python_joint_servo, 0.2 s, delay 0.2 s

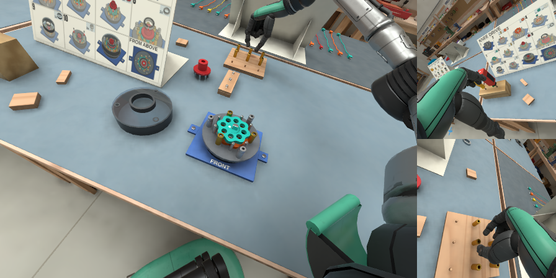R joints 119 62 -84 59 102 -70 -26, 682 -458 869, -1 0 -100, 92 38 -1, 11, tips 15 29 125, 16 65 125, 6 44 75, -10 40 66, -21 39 60. L joints 136 64 -62 101 95 -92 21, 530 256 1114, 17 -6 -98, -92 34 -18, 96, tips 15 12 123, 21 -106 124, 4 -106 125, -13 -107 122, -28 -104 102. Torso joints 81. Base. Head -26 35. Camera 234 -39 1086, 47 -36 -80, -41 -90 16
right.servo_j([2.076, 1.086, -1.463, 1.036, 1.789, -1.215, -0.462])
right.gripper.move(0.011)
right.move_thumb(0.015, 0.029, 0.125)
right.move_index(0.016, 0.065, 0.125)
right.move_middle(0.006, 0.044, 0.075)
right.move_ring(-0.010, 0.040, 0.066)
right.move_little(-0.021, 0.039, 0.060)
left.servo_j([2.377, 1.121, -1.086, 1.763, 1.654, -1.606, 0.368])
left.gripper.move(0.096)
left.move_thumb(0.015, 0.012, 0.123)
left.move_index(0.021, -0.106, 0.124)
left.move_middle(0.004, -0.106, 0.125)
left.move_ring(-0.013, -0.107, 0.122)
left.move_little(-0.028, -0.104, 0.102)
torso.move(0.081)
base.move(0.000, 0.000, 0.000)
head.move(-0.456, 0.611)

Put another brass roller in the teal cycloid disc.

right.servo_j([2.073, 1.087, -1.463, 1.043, 1.786, -1.208, -0.462])
right.move_middle(0.006, 0.043, 0.075)
right.move_ring(-0.010, 0.039, 0.066)
